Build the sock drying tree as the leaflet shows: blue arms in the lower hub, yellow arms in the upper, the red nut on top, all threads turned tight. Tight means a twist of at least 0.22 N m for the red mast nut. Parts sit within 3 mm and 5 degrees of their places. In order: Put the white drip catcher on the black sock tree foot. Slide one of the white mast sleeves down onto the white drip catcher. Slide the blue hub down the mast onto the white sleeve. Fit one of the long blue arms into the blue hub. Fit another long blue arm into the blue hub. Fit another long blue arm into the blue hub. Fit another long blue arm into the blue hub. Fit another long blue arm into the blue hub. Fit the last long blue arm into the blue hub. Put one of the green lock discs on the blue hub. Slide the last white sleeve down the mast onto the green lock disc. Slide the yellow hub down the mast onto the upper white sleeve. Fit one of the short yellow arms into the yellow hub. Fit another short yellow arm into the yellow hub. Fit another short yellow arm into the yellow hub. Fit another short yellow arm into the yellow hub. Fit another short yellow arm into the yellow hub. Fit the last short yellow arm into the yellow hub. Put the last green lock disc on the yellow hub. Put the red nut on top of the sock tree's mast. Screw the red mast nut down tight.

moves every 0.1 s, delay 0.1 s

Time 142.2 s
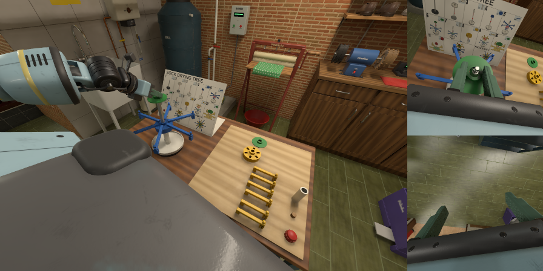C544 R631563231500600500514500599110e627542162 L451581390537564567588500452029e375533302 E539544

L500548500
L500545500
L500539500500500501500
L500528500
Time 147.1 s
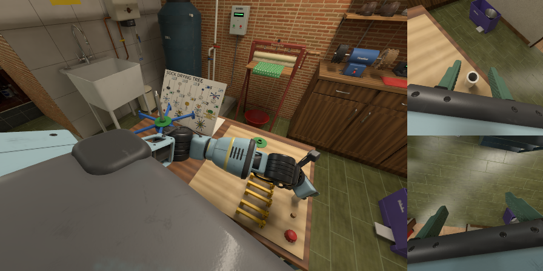C544 R631563231500600500514500599110e627542162 L593625316576564513516500401053e478589333 E539544

L500500500
L500505500
L500513500e500503498
L500522500
L501527500
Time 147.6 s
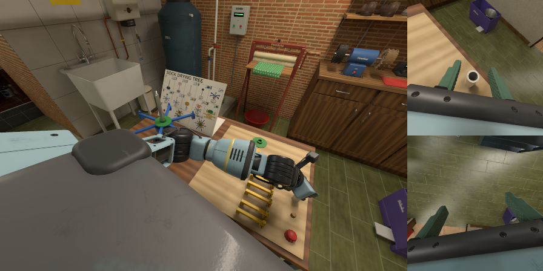C544 R631563231500600500514500599110e627542162 L593628316576564512516500401053e478590332 E539544

L501528500
L501522500500499500500
L500513500
L500506499
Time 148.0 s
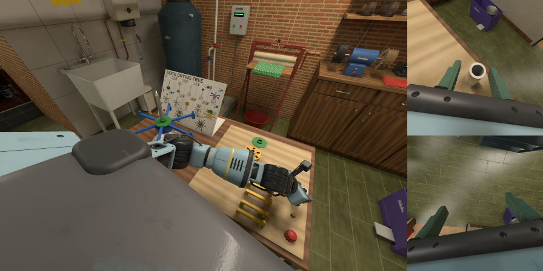C544 R631563231500600500514500599110e627542162 L594639316576564513517500401053e478596328 E539544

L500501500
hold
L500500500500500500460
L500500500500500500460
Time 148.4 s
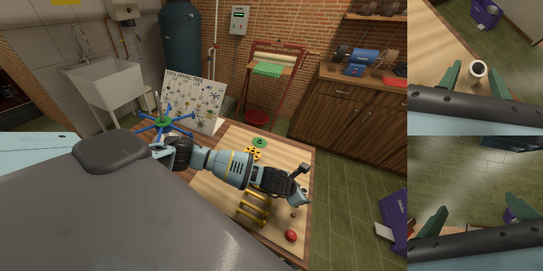C544 R631563231500600500514500599110e627542162 L594640316576564513517500401053e478596328 E539544

L500500500500500500460
L500500500500500500463
hold
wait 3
L500488500
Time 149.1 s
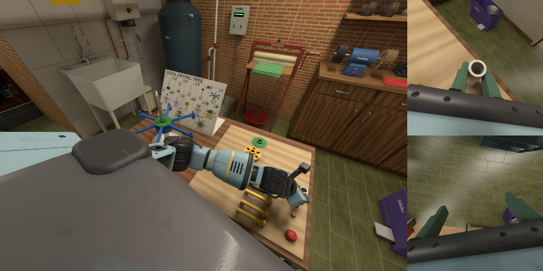C544 R631563231500600500514500599110e627542162 L594640316576564513517500401026e478596328 E539544

L499474501e501486510
L494461504500497501500e499481513
L487456507500494502500e495482514
L475459513499492502500e485484516
